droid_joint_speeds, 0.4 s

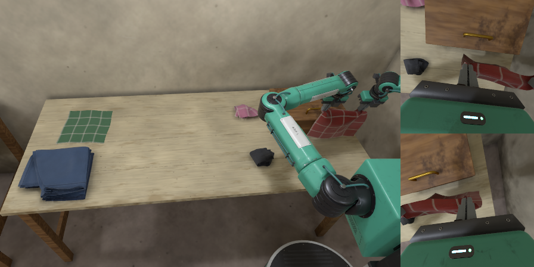R joints 114 35 -111 101 -87 72 -115, 637 -152 274, 27 0 -96, 0 -100 0, 2. L joints 95 21 -87 93 -99 90 -107, 640 32 272, 26 0 -97, 2 -100 1, 2. Torso joints 628. Base. Camera -351 712 1169, 67 -5 -74, -3 -100 3

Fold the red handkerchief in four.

[-0.03, 0.05, -0.03, 0.16, -0.08, -0.04, 0.12, 1.00, -0.05, 0.04, -0.03, 0.15, -0.04, -0.02, 0.12, 1.00, 0.000, 0.000, 0.000, 0.000]
